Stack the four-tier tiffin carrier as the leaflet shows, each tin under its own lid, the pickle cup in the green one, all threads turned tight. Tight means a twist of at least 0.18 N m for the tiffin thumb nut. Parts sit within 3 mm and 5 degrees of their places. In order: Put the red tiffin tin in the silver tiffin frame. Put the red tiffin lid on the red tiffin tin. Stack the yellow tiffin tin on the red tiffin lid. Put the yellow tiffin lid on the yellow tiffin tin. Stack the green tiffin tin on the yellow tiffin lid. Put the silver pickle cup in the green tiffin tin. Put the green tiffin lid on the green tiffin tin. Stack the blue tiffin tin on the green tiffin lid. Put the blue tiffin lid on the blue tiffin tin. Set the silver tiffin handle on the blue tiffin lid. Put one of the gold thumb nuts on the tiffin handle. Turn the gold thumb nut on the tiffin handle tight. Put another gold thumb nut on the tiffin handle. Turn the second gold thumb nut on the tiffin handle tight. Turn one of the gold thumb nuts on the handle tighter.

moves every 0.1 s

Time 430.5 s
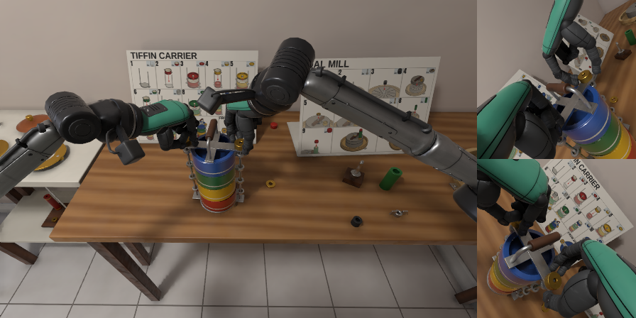C546 R502579340500600499458501591030t516524624i524570625m506569625r490540566l478539559e588557289 L475580341525593526434536434000t521456580i517449625m507456575r490460566l478461559e390572257 E500542

Rt499503500i500501500m500496500
Rm500496500
Rt500503500m500496500
Rm500501500
Rt500503501
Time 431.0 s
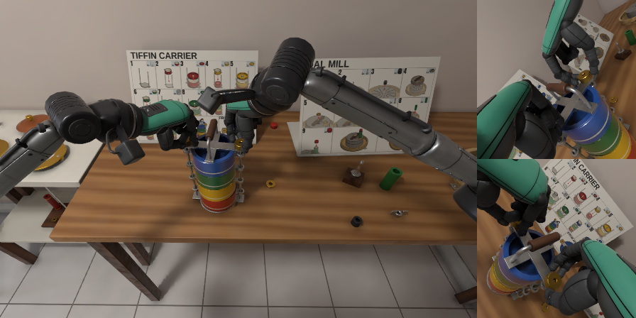C546 R502579340500600499458501591025t515528624i524570625m506567625r490540566l478539559e588557289 L475580341525593526434536434000t521456580i517449625m507456575r490460566l478461559e390572257 E500542

hold
Rt500504500
Ri500499500m500498500
Rt501514496i499493499m500493498r500500498l501500499
Rt503524491i499488497m500488496r500500497l501500497
R499500501t503528488i499486496m500487494r500500497
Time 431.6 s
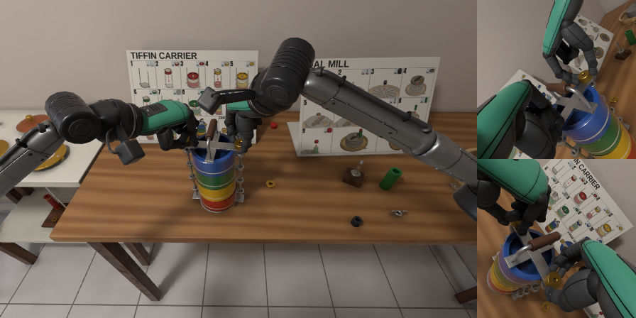C546 R502579340500600499458501591020t515532624i523566625m506566625r490540564l479539558e588557289 L475580341525593526434536434000t521456580i517449625m507456575r490460566l478461559e390572257 E500542

Rt503529488i499488497m499485494r500500497l501500497
Rt503528489r500500497
Rr500500497l501501498
Rt502522492i498492498m500488496r500500497l500500498
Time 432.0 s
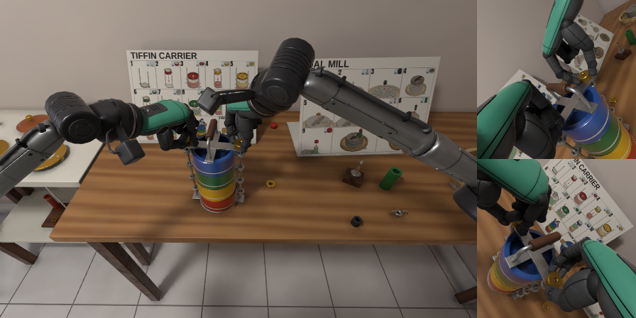C546 R502579340500600499458501591018t515532624i524565625m505566625r490540560l479539555e588557289 L475580341525593526434536434000t521456580i517449625m507456575r490460566l478461559e390572257 E500542

Rt501520493i499494498m501490496l500500498
R500500502500504500500r500501497l500500498
R500500502500508500500t502521492i499493498m500489496e497497503
R499500501500511500500t502524491i499491498m499487495l500501499
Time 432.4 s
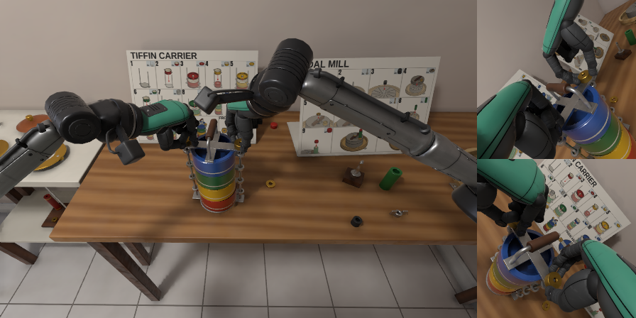C546 R502579340500600499463501593019t515532624i524566625m506566625r490541557l479540552e587557289 L475580341525593526434536434000t521456580i517449625m507456575r490460566l478461559e390572257 E500542

R499500501500512500500r499501499
R500500502500511500500t502521492i499493498m500488495l500501499
R500500502500511499500t504522492m500487495r500501499l500501499
R500500502500512499500t505525490i498492497m500485494r500502499
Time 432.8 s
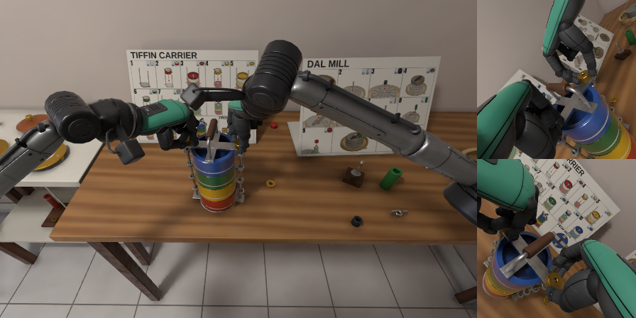C546 R502579340500600500479500598018t513532624i524565625m507567625r490542556l478541551e584557290 L475580341525593526434536434000t521456580i517449625m507456575r490460566l478461559e390572257 E500542

R500500502500512500500t506528488i498491497m499484493l500501500
R501500502500511500500t507528488
R501500501500511499500
R501500502499509499500t508528489m499483493
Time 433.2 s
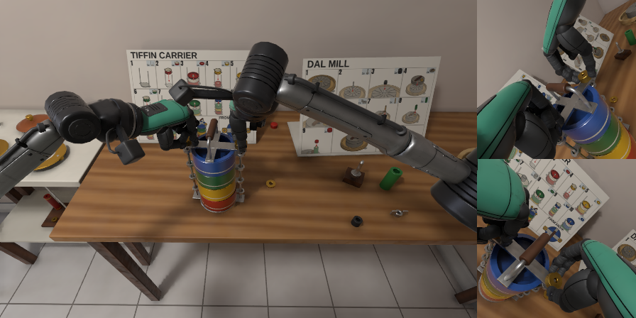C546 R502579340500600500495500600018t512533624i524564624m507567625r490543556l478542551e581557292 L475580341525593526434536434000t521456580i517449625m507456575r490460566l478461559e390572257 E500542

R501500502499507500500
R501500501500505500500
R501500501500504500500 Li500501499
R501500501500504500500
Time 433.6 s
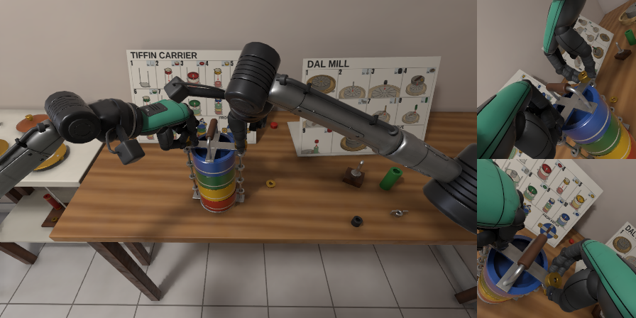C546 R502579340500600500503500600018t513533624i524565625m507567625r490543556l478542551e579557292 L475580341525593526434536434000t521456580i517449625m507456575r490460566l478461559e390572257 E500542

R501500501500504500500
R501500501499504499500t508528488
R501500502499504499500
R501500501500504500500
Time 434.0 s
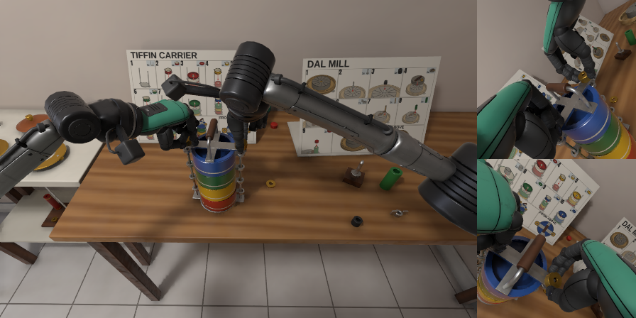C546 R502579340500600499509501600018t514533624i524565625m507567625r490543556l478542551e578557293 L475580341525593526434536434000t521456580i517449625m507456575r490460566l478461559e390572257 E500542

R501500501500504500500
R501500501499504500500
R501500501499504500500t508527488i498490497m498482492
R501500501500507500500
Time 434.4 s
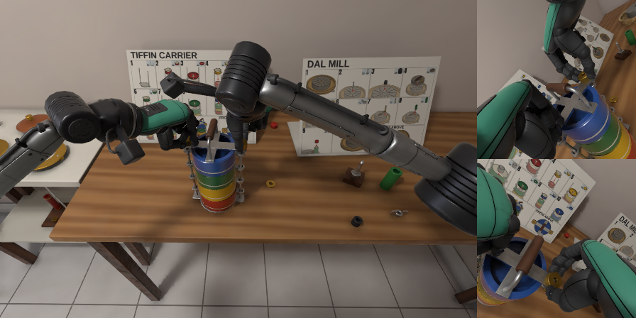C546 R502579340499600499514501599018t514533624i524565625m507567625r490543556l478542551e576558293 L475580341525593526434536434000t521456580i517449625m507456575r490460566l478461559e390572257 E500542

R501500501500510499500
R500500501500508499500
Re498496502
hold
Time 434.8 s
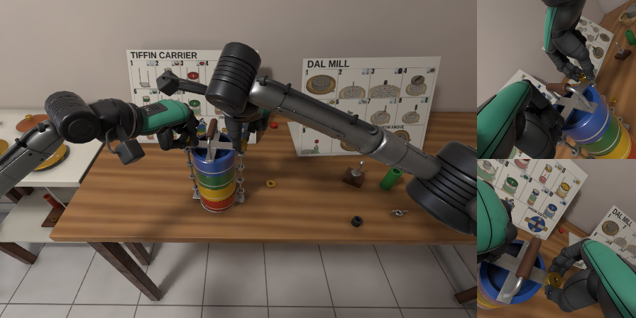C546 R502579340500600500524500597018t516533624i524565625m507567625r490543556l478542551e574557294 L475580341525593526434536434000t521456580i517449625m507456575r490460566l478461559e391572257 E500542

hold
Rt505523491i498491497m499485494
Rt502510497i499496499m499494498
Rt500499500i500501500m500501500
Rt500499500
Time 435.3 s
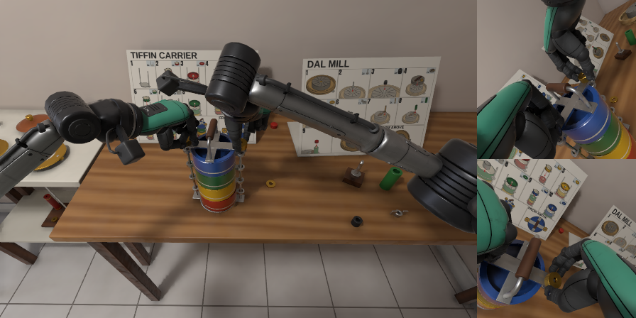C546 R502579340500600500524500597020t516531624i524566625m506567625r490543556l478542551e574557294 L475580341525593526434536434000t521456580i517449625m507456575r490460566l478461559e390572257 E500542

Rt500499500i500502500m500502500
Rt500499500i500502500m500502500
Rt500496500i500504500m500504500 Li500501499
Rt500490500i500506500m500504500r500499502l500500503
Rt499492500i500504500m500502500r500498506l501498505
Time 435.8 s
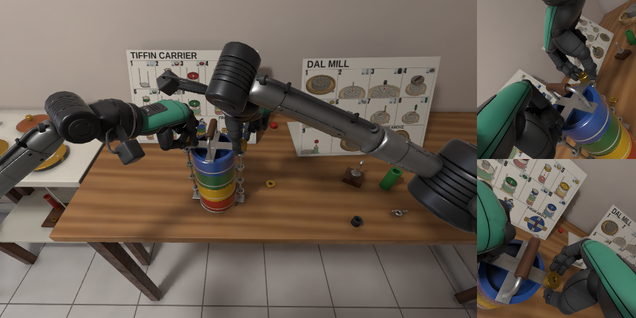C546 R502579340500600500524500597028t516527624i524570625m507571626r490543556l478542551e574557294 L475580341525593526434536434000t521456580i517449625m507456575r490460566l478461559e390572257 E500542

Rt499496500i500501501r500499504l501497504
Rr500498506l501498504
Ri500499500r500499505l500499504
Rl500500503
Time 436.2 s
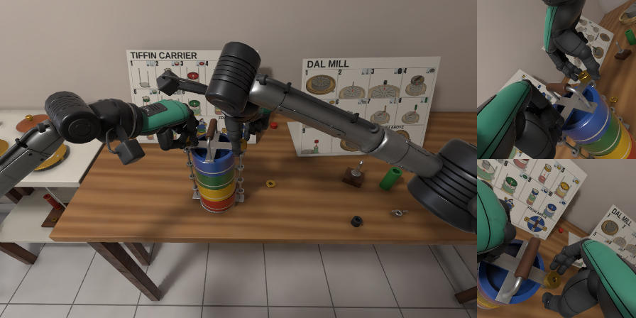C546 R502579340500600500524500597036t515521624i524572626m507572626r490540564l479539558e574557294 L475580341525593526434536434000t521456580i517449625m507456575r490460566l478461559e390572257 E500542

R500500501500497500500r500500502
R500500501500494500500
R500501502499490500500
R500501502499486500500
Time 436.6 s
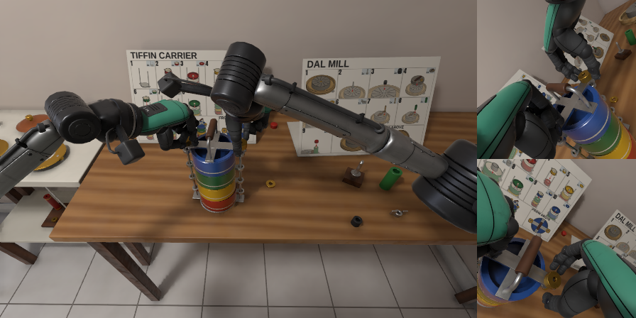C546 R502579340500600499516501599036t515521624i524572625m507572626r490540566l478539559e576557294 L475580341525593526434536434000t521456580i517449625m507456575r490460566l478461559e390572257 E500542

R500500502500484501500
R500500501500483501500
R500501501500483500500
R499501501500483500500
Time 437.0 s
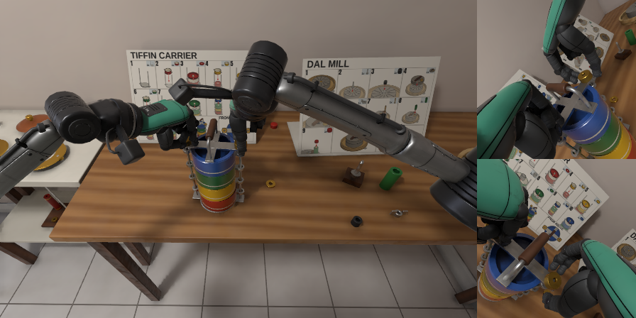C546 R502579340500600499491501600036t515521624i524572625m507572626r490540566l478539559e582557292 L475580341525593526434536434000t521456580i517449625m507456575r490460566l478461559e390572257 E500542

R500500502500484501500
R500500502500484501500
R500500501500485500500
R500501501500487500500
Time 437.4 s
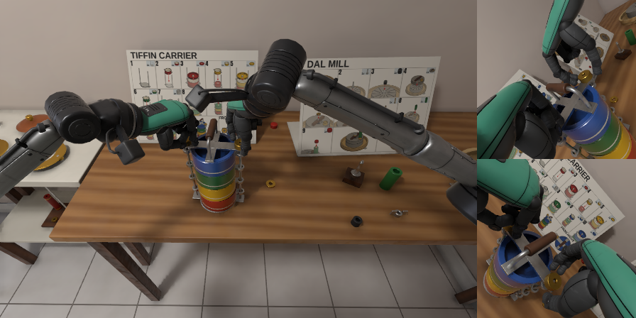C546 R502578340500600500467500595036t515521624i524572625m507572626r490540566l478539559e586557289 L475580341525593526434536434000t521456580i517449625m507456575r490460566l478461559e390572257 E500542

R500501502500491501500
R500500502500494501500
R500500501499497500500
hold
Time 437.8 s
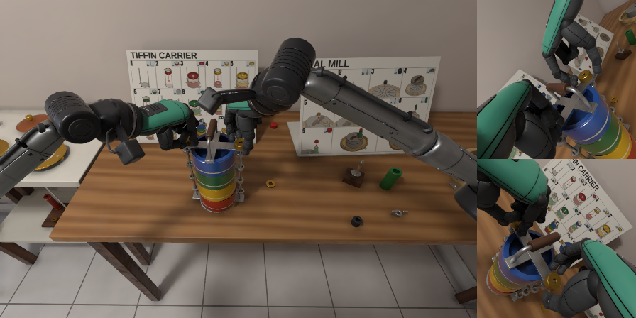C546 R502579340500600500458500591036t515521624i524572625m507572626r490540566l478539559e588557289 L475580341525593526434536434000t521456580i517449625m507456575r490460566l478461559e390572257 E500542

R499500501500500500500
hold
Rt500502500i500499500m500498500
Rt500505500i500495500m500494500
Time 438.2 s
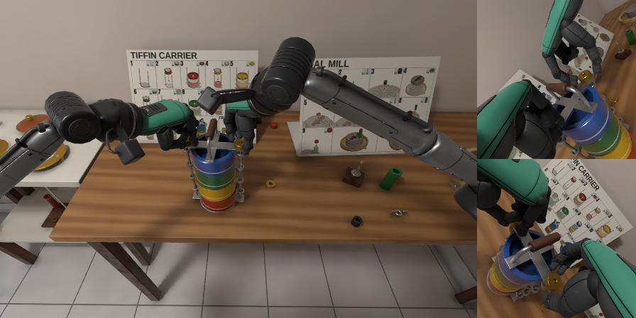C546 R502578340500600500458500591036t515522624i524572625m507572626r490540566l478539559e588557289 L475580341525593526434536434000t521456580i517449625m507457575r490460566l478461559e390572257 E500542

hold
Rt500504500i500495500m500494500
Rt500504500i500495500m500494500
Rt500504500i500495500m500499499
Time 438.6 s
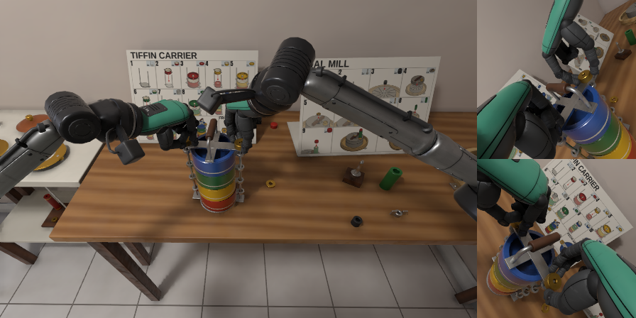C546 R502578340500600500458500591024t515527624i524566625m507566626r490540566l478539559e588557289 L475580341525593526434536434000t521456580i517449625m507456575r490460566l478461559e390572257 E500542

R500501501t500504500i500495500
Rt500503499i500498499m499496498
Rt501513496i499494498m499490497r500500498l501500499
Rt502520493i498490496m499487496r500500497l501500497
Rr500500497
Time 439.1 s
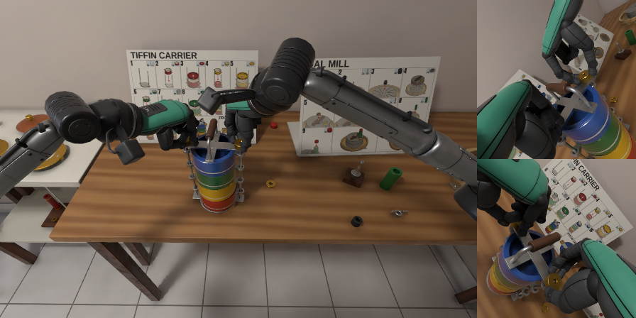C546 R502579340500600500458500591018t516531624i524563625m506565625r490540563l479539557e588557288 L475580341525593526434536434000t521456580i517449625m507456575r490460566l478461559e390572257 E500542

Rt501519494i498490497r500500497l501500497
Rt501521493i498489497m500487495r500500497
Rt502524491i498488496m500486494r500500497l500501498
Rt502527489i498486495m500484493r500500497l500500498
Rm499484494l500500498
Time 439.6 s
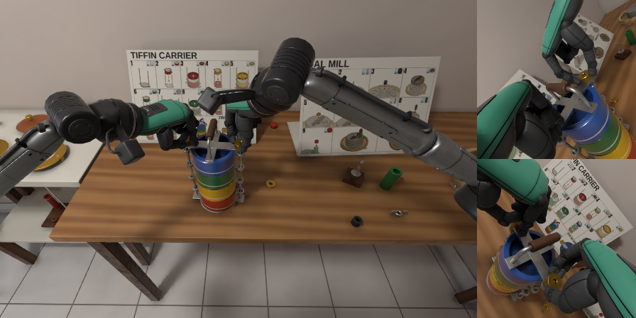C546 R502579340500600500458500591018t516531624i524563625m507564625r490540560l479540554e588557288 L475580341525593526434536434000t521456580i517449625m507456575r490460566l478461559e390572257 E500542

R500500501500504500500t501525490i498487495m499485494r500501497l500501498
R500500501500508500500t501519493i498490496m499488495e497497503 Li500500499
R500500501500510500500t501522492i498489496m500486494l500501499
R501500501499511500500t502525490i498488496m500485494r499501499l500501499
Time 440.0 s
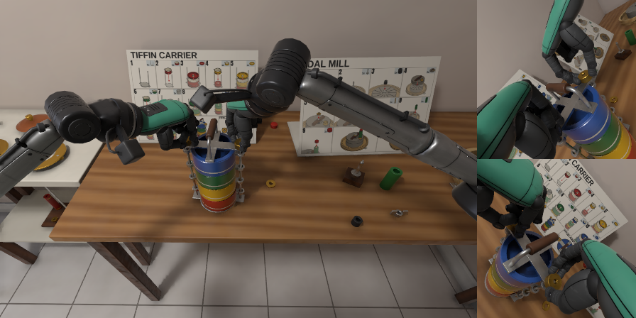C546 R502578340499600500467500594018t514531624i524563625m506565626r490541557l478541552e587556289 L475580341525593526434536434000t521456580i517449625m507456575r490460566l478461559e390572257 E500542

R501500501499512500500t503527490i498487496m499484494
R501500501500512499500m499483493r500502499
R501500501500512499500t505526490
R502501501500511500500t506526490
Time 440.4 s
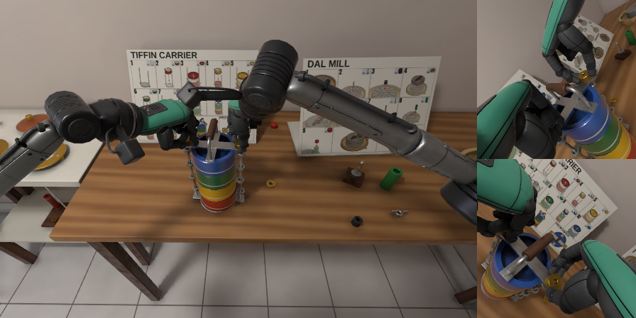C546 R502578340500600500481500598017t512531624i524562625m507566626r490542556l478542551e584557291 L475580341525593526434536434000t521456580i517449625m507456575r490460566l478461559e391572257 E500542

R502500501500509500500
R502500501499507499500t508527490
R502500501499505499500
R502500501500504500500
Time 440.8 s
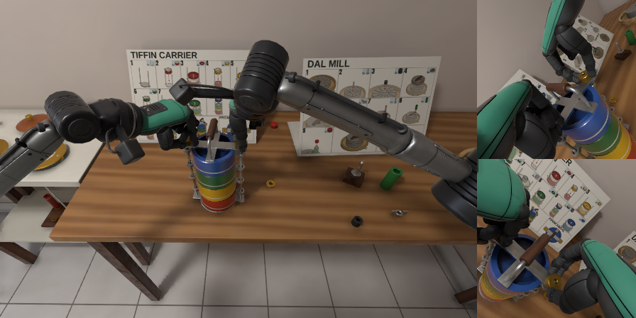C546 R502578340500600500493500600017t512531624i524561625m508566626r490543556l478542551e582557292 L475580340526593526434536434000t521456580i517449625m507456575r490460566l478461559e391572257 E500542

R502501501500504500500
R502501501499505500500t509527489m497482492
R502500501499505500500
R502500501500504499500
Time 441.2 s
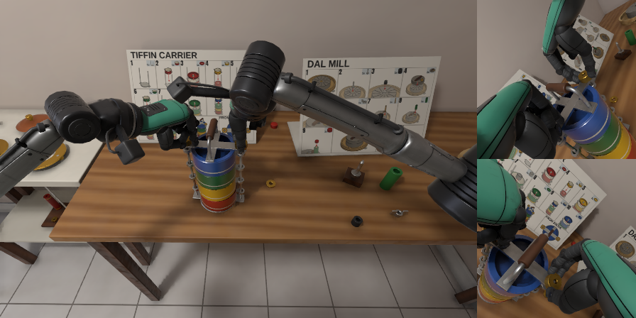C546 R502578340499600500498500600017t513531624i524562625m507565626r490543556l478542551e581557292 L475580341525593526434536434000t521456580i517449625m507456575r490460566l478461559e391572257 E500542

R501500501500504499500
R501500501499504500500 Li500501499
R501500501499505500500
R501500501500505500500
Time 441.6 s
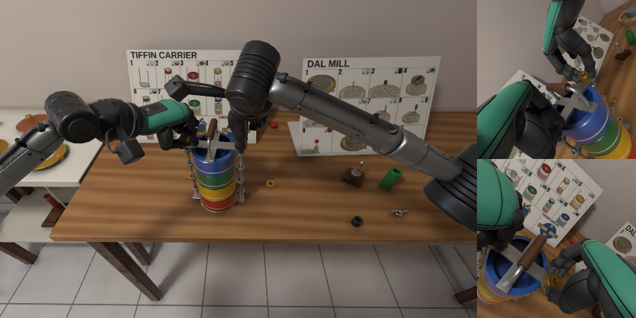C546 R502578340500600499504501600017t513531624i524562625m506565626r490543556l478542551e579557292 L475580341525593526434536434000t521456580i517449625m507456575r490460566l478461559e390572257 E500542

R501500501500507500500
R502500501500510500500
R501500501500509499500
R502500501500507499500t510527489i497487495
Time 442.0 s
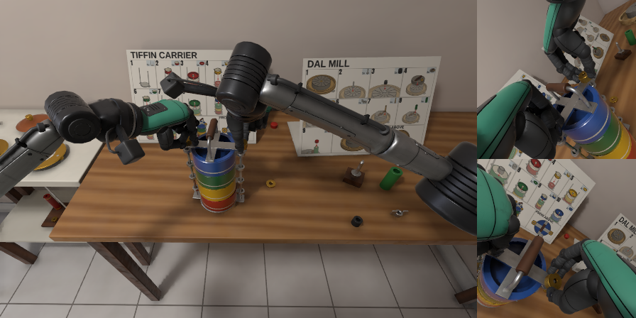C546 R502578340499600500513500599017t513531624i525562625m506565626r490543556l478542551e577557293 L475580341525593526434536434000t521456580i517449625m507456575r490460566l478461559e391572257 E500542

R502500501499505500500
R502500501499505500500
R502500501500505500500 Li501502499
R502500501500504500500
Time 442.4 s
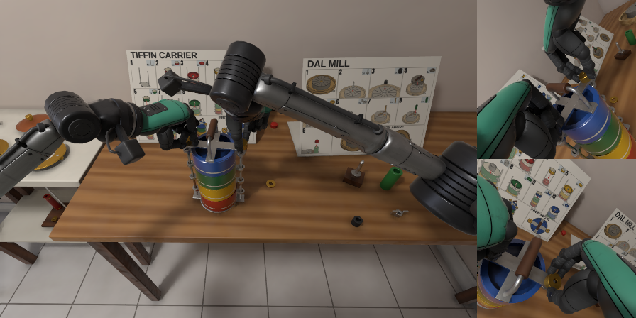C546 R502578340499600500520500598017t513531624i525561625m506565626r490543556l478542551e575558294 L475580341526593526434536434000t521456580i517449625m507456575r490460566l478461559e391572257 E500542

R502500501499503500500t511527489
Li500502499
Li500502499
Li500502499
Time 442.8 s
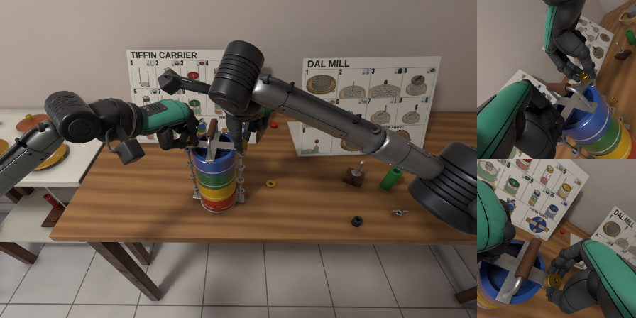C546 R502578340499600500522501598017t513531624i525561625m506564625r490543556l478542551e575558294 L475580341526593526434536434000t521456580i517449625m507456575r490460566l478461559e391572257 E500542

R501500501500501499500 Li500502499
R500500501500500500500t511527489m500484493 Li500502499
hold
hold
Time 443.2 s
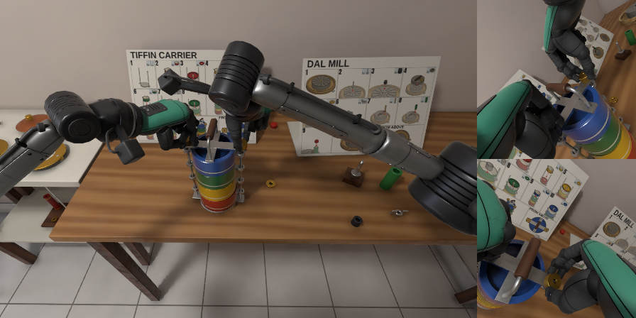C546 R502578340499600500522500598017t515531624i525562625m507564625r490543556l478542551e575558294 L475580341525593526434536434000t521456580i517449625m507456575r490460566l478461559e390572257 E500542

hold
Rt509526489m499485494
Rt505513496i498494498m499493497
Rt499500500i500501500m501500500
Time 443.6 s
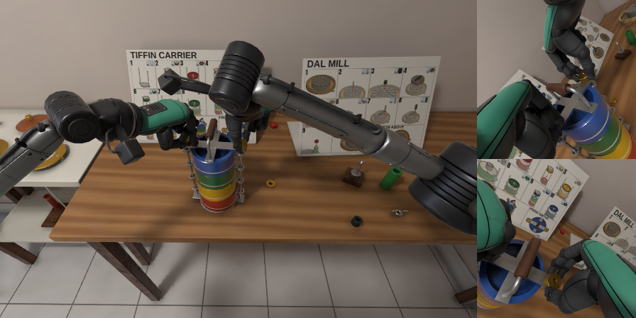C546 R502578340499600500522500598018t515530624i525562625m506565626r490543556l478542551e575558294 L475580341525593526434536434000t521456580i517449625m507456575r490460566l478461559e390572257 E500542

Rt500499500m500501500
Rt501499500i500501500m500501500
Rt501499500i500502500m500502500
Rt501497500i500503500m500503500
Rt500492500i499508500m500508499r500499502l501498502
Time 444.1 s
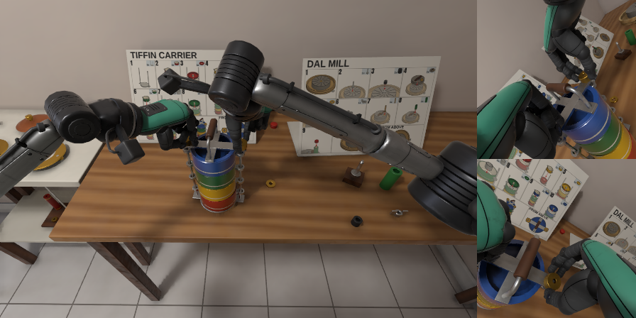C546 R502578340499600500522500598024t515527624i525566625m507568626r490543556l478542551e574558294 L475580341525593526434536434000t521456580i517449625m507456575r490460566l478461559e390572257 E500542

Rt500493500m500505499r500498506l501498505
Rt500496500r500499504l500499504
Rr500499502l500499503
Rr500500502l500500502 Li500501499
Li500501499
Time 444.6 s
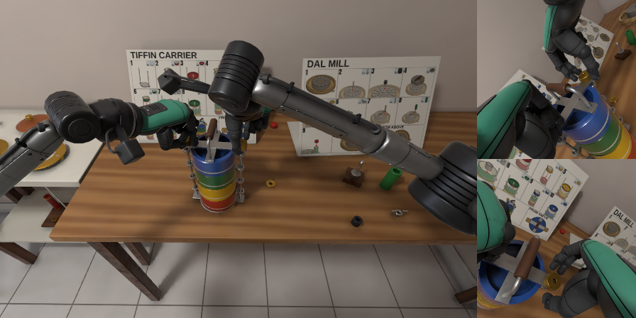C546 R502578340499600500522500598037t515521624i524572625m507573625r490541561l478539556e574558294 L475580341525593526434536434000t521456580i517449625m507456575r490460566l478461559e390572257 E500542

R500501501500498500500r500500502l500500502 Li500501499
R500501501500495499500r500500502 Li500501499
R501500501500490499500l500500502
R501500501500485500500r500500502
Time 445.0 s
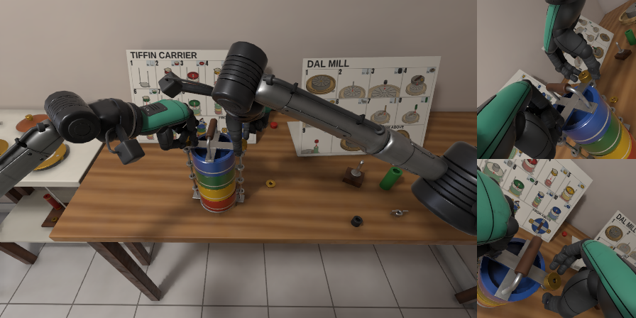C546 R502578340500600500514500599037t515521624i524572625m507573625r490541564l478539558e576558293 L475580341525593526434536434000t521456580i517449625m507456575r490460566l478461559e390572257 E500542

R500501501500481500500l501500501
R500501501500481500500
R499500501500481500500r500499501
R499500501499481500500
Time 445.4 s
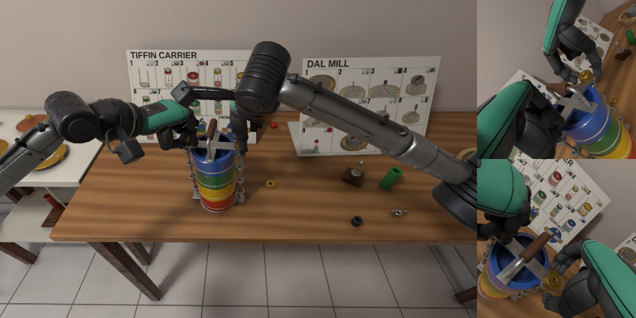C546 R502578340501600500486500599037t515521624i524572625m507573625r490541565l479539559e582558291 L475580341525593526434536434000t521456580i517450625m507456575r490460566l478461559e390572257 E500542

R500501501499482500500
R500501501500483500500 Li500501499
R500500501500487501500
R500500502500491501500
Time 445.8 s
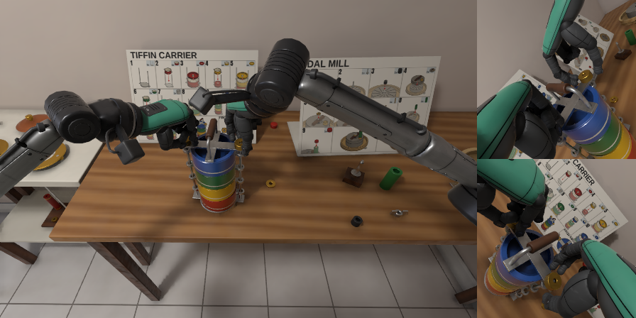C546 R502578340501600500463500593037t515521624i524572625m507573625r490540566l479539559e587558289 L475580341525593526434536434000t521456580i517450625m507456575r490460566l478461559e390572257 E500542

R500500501500495500500 Li500500499
hold
hold
hold
Rt500504500i500495500m500496500
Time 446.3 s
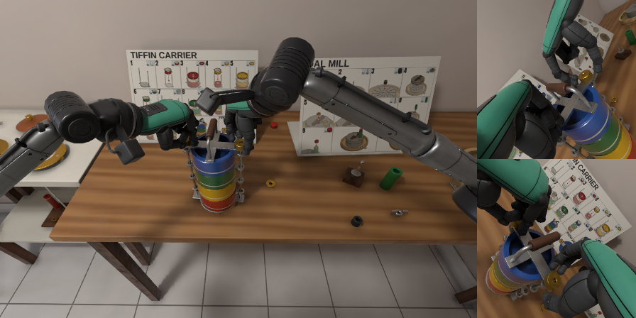C546 R502578340501600500459500591036t515521624i524572625m507573625r490540566l479539559e587558289 L475580341525593526434536434000t521456580i517449625m507456575r490460566l478461559e390572257 E500542

hold
Rt500504500i500495500m500496500
Rt500504500i500495500m500496500
Ri500495500m500496500
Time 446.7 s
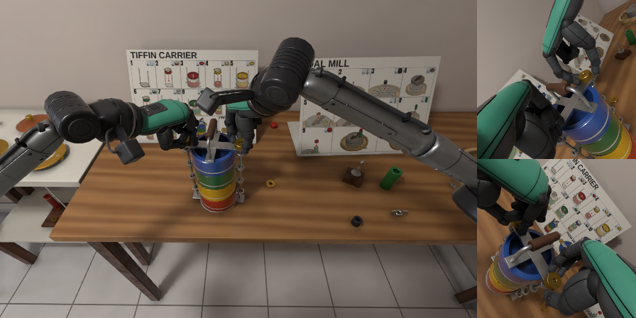C546 R502578340501600500459500591025t515526624i524566625m507567625r490540566l479539559e587558289 L475580341525593526434536434000t521456580i517449625m507456575r490460566l478461559e390572257 E500542

Rt500503500i500495500m500496500
Rt500504500i499500500m500501500
R500501501
Rt500499500i499498500m500499500
Rt500510497i499491498m499493498r500500499l500500499
Rt502521493i498486496m499488496r500500497l500500497
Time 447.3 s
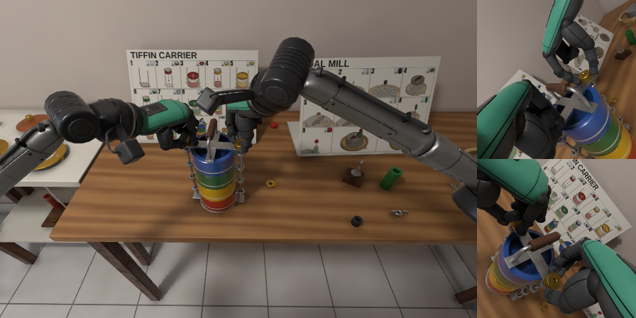C546 R502578340500600500459500591021t515530624i524564626m506566625r490540566l479539559e587558289 L475580341525593526434536434000t521456580i517449625m507456575r490460566l478461559e390572257 E500542

Rt503528489i498483494m499486494
Rr500500497l501500497
Rm500487495r500500497
Rl501501498
